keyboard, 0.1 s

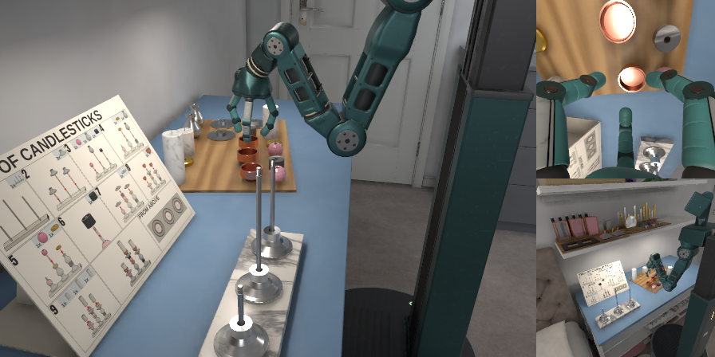R -42 396 1053, -7 100 1, 79 6 -61, 56, tips 0 -36 152, 32 18 152, -31 18 152. Base. Camera 1285, 0 45 89, 100 -1 0

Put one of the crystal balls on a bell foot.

> d10 f4 w20 e3 x1
